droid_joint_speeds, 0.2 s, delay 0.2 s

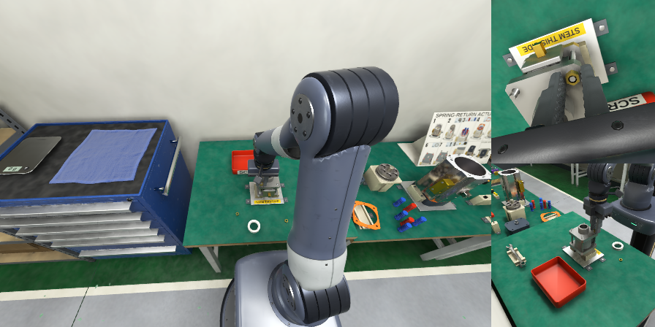R joints -10 28 105 0 46 -167, 424 65 143, 0 0 -100, 4 100 0, 20. Torso joints 532. Base. Head -3 50. Camera 18 150 753, 64 -3 -77, -5 -100 0

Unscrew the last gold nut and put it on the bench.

[0.01, 0.00, 0.01, 0.02, 0.00, 2.03, 0.82, 0.000, 0.000, 0.000, 0.00, 0.00, 0.00]
